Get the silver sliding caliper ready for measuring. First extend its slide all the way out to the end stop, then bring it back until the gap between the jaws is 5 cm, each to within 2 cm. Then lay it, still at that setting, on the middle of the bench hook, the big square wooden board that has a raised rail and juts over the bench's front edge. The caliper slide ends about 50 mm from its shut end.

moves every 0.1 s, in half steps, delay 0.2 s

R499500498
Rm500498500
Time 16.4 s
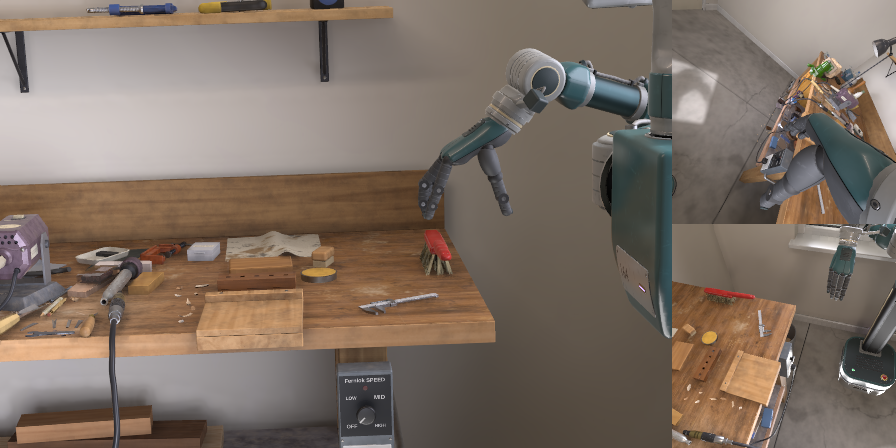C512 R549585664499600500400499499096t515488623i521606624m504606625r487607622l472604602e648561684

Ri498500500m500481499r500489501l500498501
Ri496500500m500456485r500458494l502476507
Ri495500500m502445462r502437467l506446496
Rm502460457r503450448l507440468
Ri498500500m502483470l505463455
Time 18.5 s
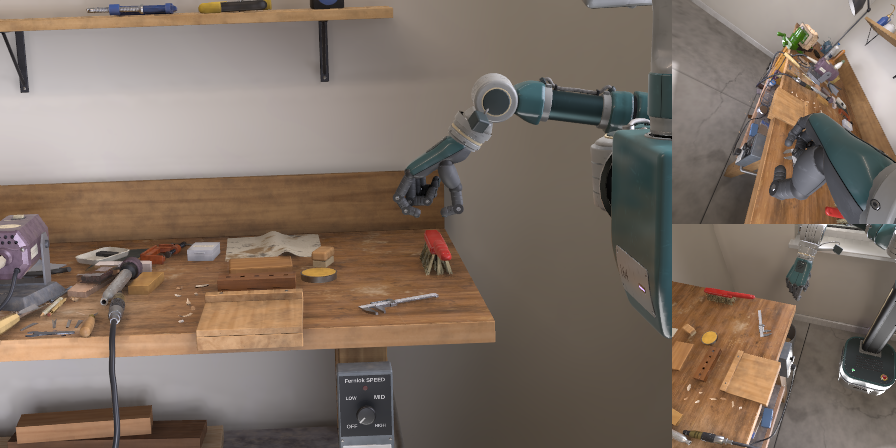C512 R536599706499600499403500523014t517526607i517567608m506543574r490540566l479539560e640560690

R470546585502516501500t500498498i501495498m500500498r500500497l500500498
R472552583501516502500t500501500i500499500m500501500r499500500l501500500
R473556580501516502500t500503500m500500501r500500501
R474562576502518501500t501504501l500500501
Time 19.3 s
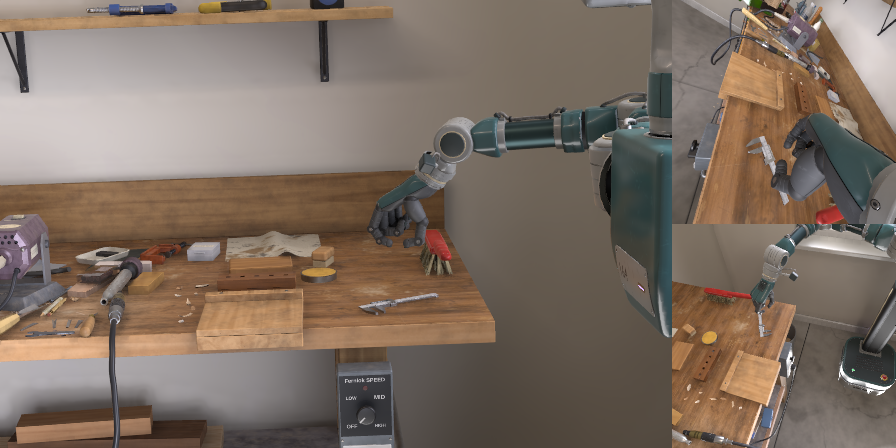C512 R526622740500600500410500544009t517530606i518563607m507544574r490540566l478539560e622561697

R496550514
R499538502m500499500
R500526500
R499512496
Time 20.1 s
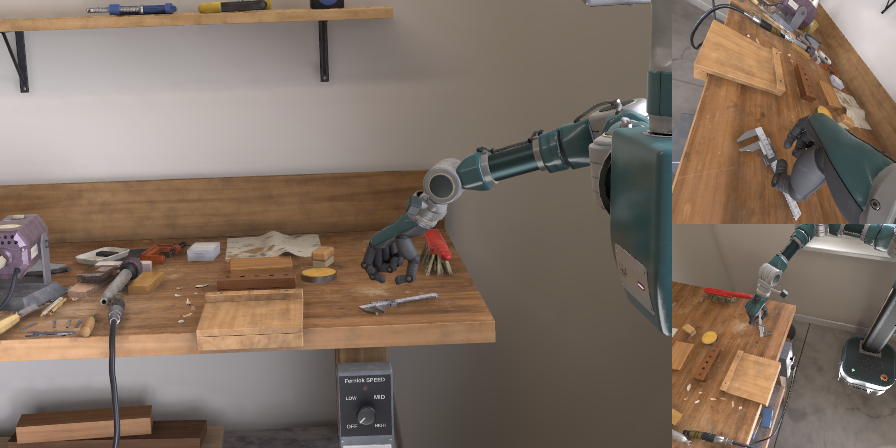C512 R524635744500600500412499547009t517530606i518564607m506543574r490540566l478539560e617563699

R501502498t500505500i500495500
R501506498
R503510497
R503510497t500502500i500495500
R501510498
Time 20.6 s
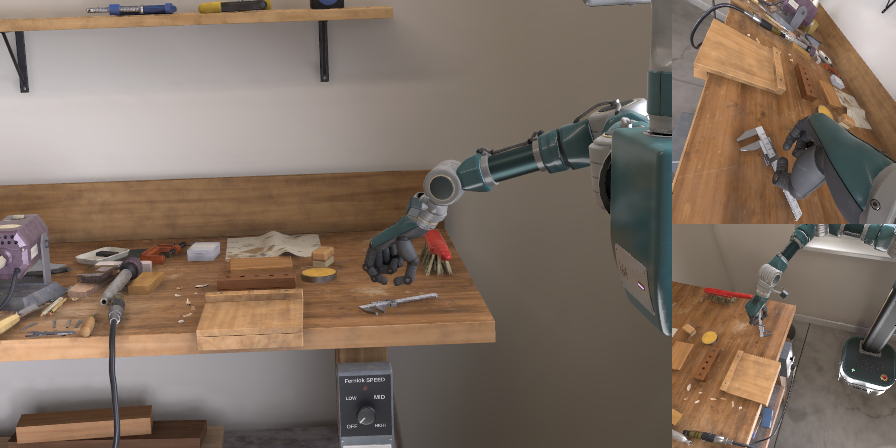C512 R525637744500600500412499547002t517534606i518559608m506543574r490540566l478539560e617563699

R501510498t500502500i500495500
R501512498t500502500i501495500
R503512497t500502500i501495500
R501510496t500503500
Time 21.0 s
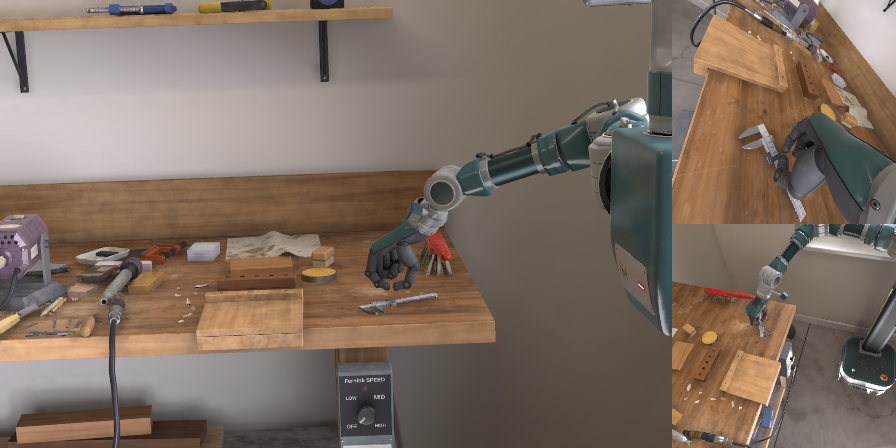C512 R525640744500600500412499547000t517537607i519553608m506543574r490540566l478539560e616563699

R501510496t500503500
R501510496t500504500
R501510498t500505500
R501510498t500502498i500497498
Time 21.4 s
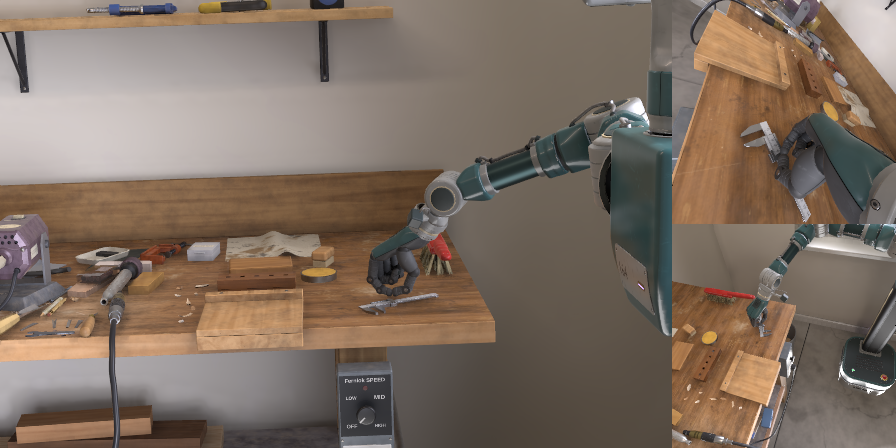C512 R525642744500600500412499547000t517539607i519552608m506543574r490540566l478539560e615563699

R501510496t500502498m500500498r500500498l501500498
R501510496t501502498m500500497r500500497l501500497
R501512496m500500497r500500497
R501498496t501504498i501496498m500500497r500500497l500500498
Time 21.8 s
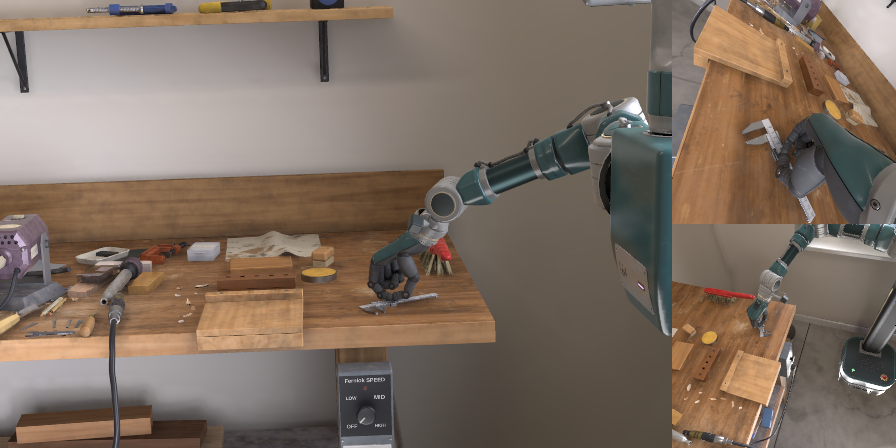C512 R525644745499600500412499547000t517540606i519551607m506543572r490540564l479539558e615563700

Rt501506497i501494497m500500497r500500497l500500498
Rm500500497r500500497l500500498
Rm500500497r500500497l501501498
Rm500500497r500500497l501501498
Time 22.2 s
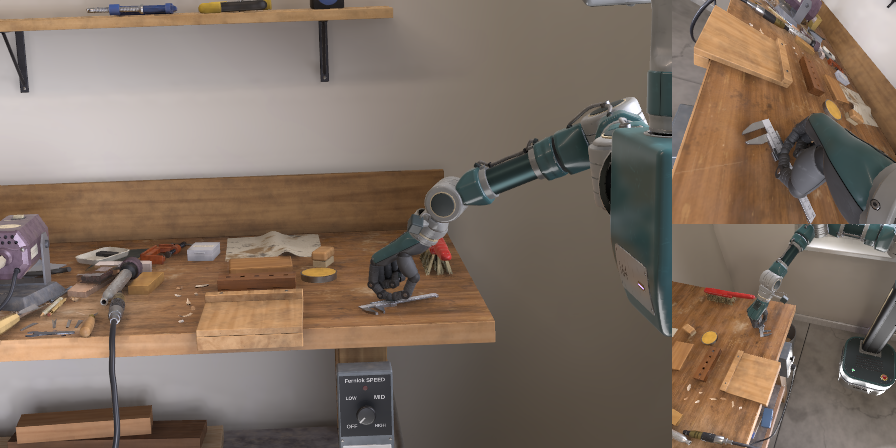C512 R525643744499600500412499547000t517540606i519550607m506543568r490540561l479539555e615563700

Rm500500497l500501498
Rt501505498i501496498m500500497r500501498l500500498
R501500498t500501499i500499499m500501498l500501498
R504502499m500501500r499502500l500501500
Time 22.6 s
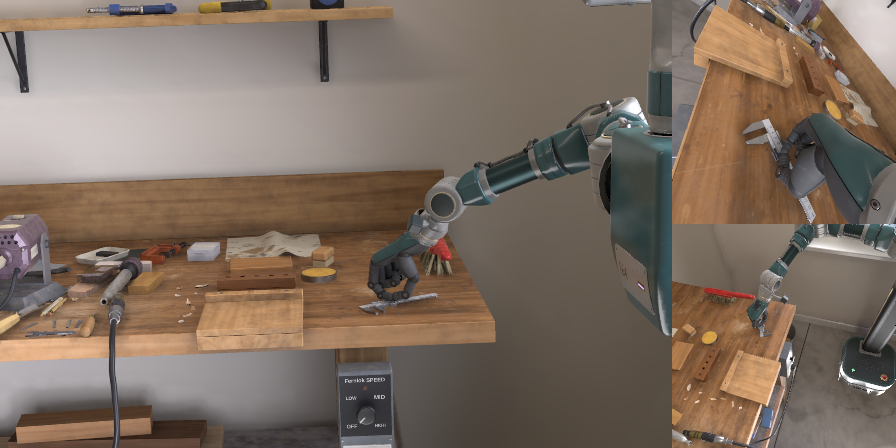C512 R525643744499600500412499547000t517540606i520550607m507543564r491540558l479540552e615563700

R511504501m500501502r499501501l500500501
R523504508t501503498i501497499m500500503r500500502l500499502
R535502513t501506497i501495498m500500501r500500501l500500501
R542502517m500500499r500501499l500501499
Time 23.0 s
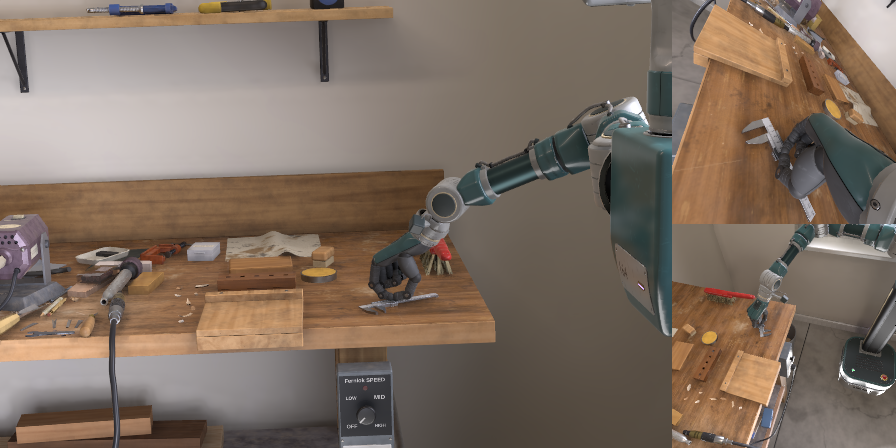C512 R527644746499600500412499547000t517540605i520551606m507544566r490541559l478540553e616563699

R545504518t501506498i500495498m500501498r500501498
R545504518m500501498r500501498l500501498
R545502520i501495498r500501498
R543504519m500500499
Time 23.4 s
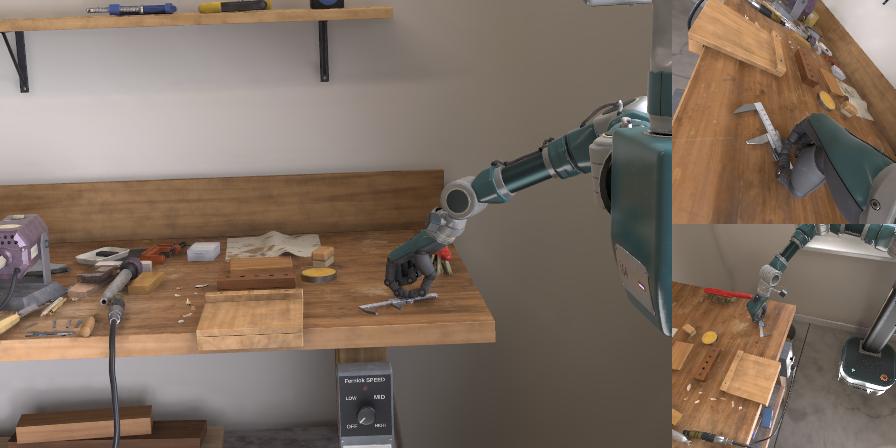C512 R535644749499600500412499547000t517540606i519550607m507545564r490542557l478542552e621563698

R538504516m500500499
R530504512
R523504508
R516502504
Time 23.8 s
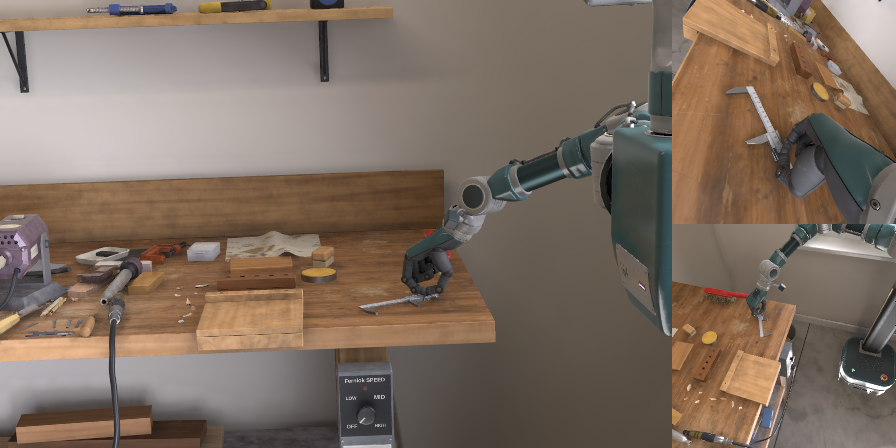C512 R542644753499600500412499547000t517540606i520550607m507545563r490543556l478542551e625563697

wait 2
R501504498t501506497
R496504495
R487504491
R475504484
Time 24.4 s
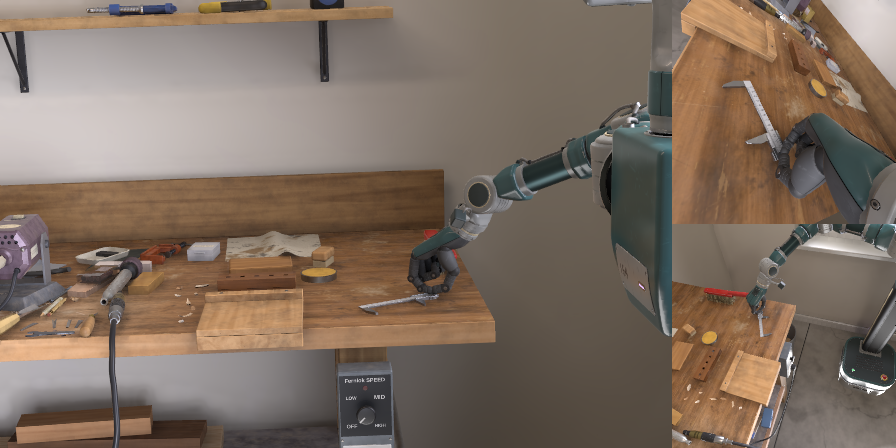C512 R544644754499600500412499547000t517540606i520550607m507545563r490543556l478542551e626564697

R464504477
R462504477
R465504479
R475504484
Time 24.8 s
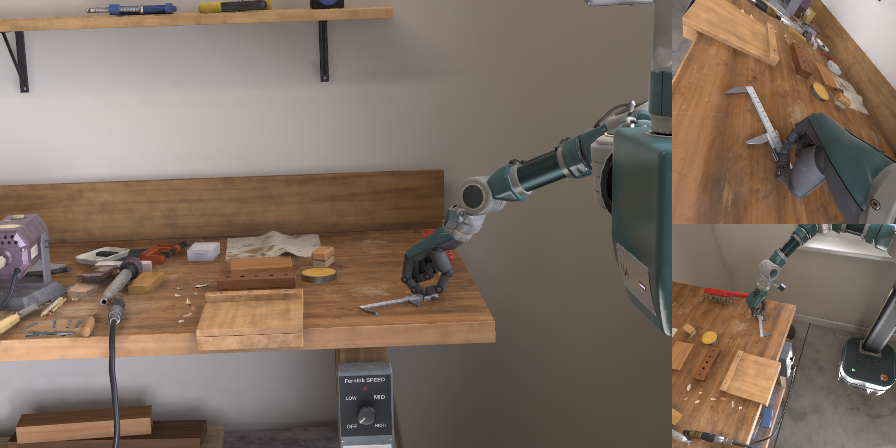C512 R539644751499600500412499547000t517540606i520550607m507545563r490543556l478542551e622563698

R484504488
R491502490
hold
hold
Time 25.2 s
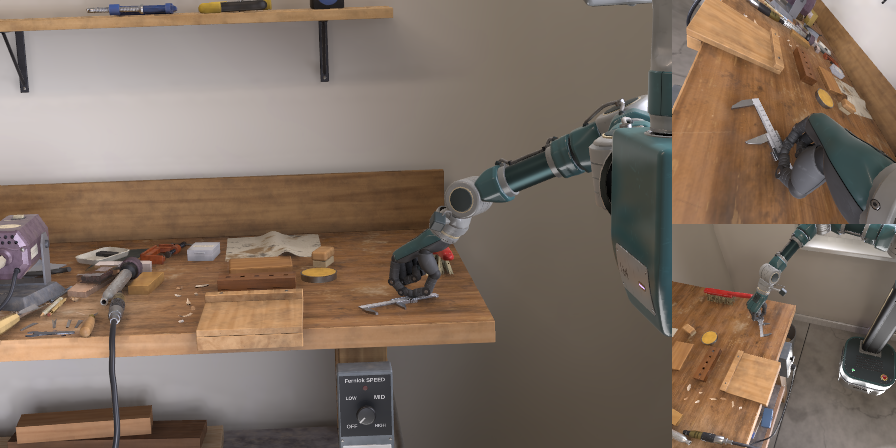C512 R534644749499600500412499547000t517540606i520550607m507545563r490543556l478542551e620562698

hold
R499494496
R498490494t501502499i500500499m500499502r500500501l501499501
R491490492t500492501i498512501m500499505r500499504l501498503
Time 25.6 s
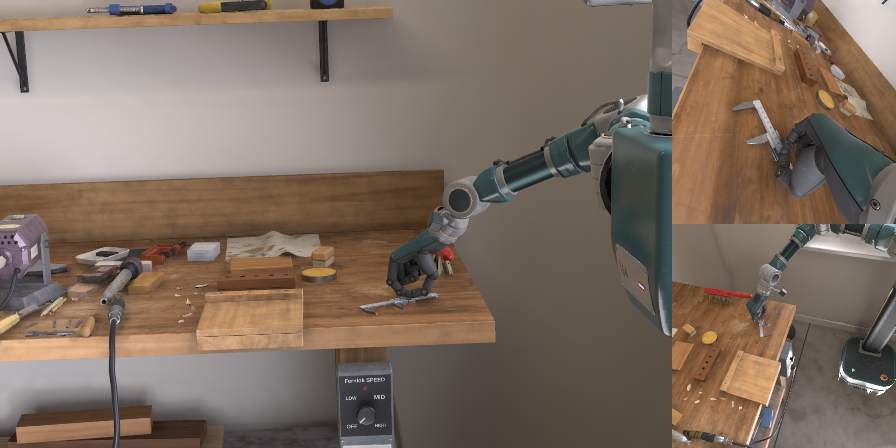C512 R534643749499600500412499547000t517540606i520550607m507545563r490543556l478542551e620562698

R486494487t499483501i497518500m500499510r500499506l500499505
R477496484499500498500t499482502i497520501r500498508l500498507
R474498482i498513500m499500506
R472500483t500494500l501499503
